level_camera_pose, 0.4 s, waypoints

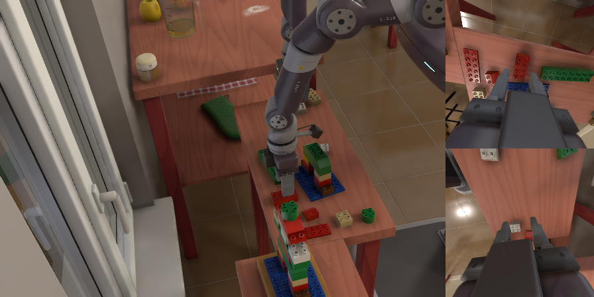R 102 899 1227, 0 100 0, -99 0 -15, 45. L 42 939 925, 0 100 0, -18 0 98, 45. Base. Camera 1759, -8 65 75, 99 12 0
R526725557500600500401500485045 L511735481500600500482500598045 B500500500

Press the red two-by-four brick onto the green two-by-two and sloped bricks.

R530735572500600500401500489045 L510737482500600500482500598045
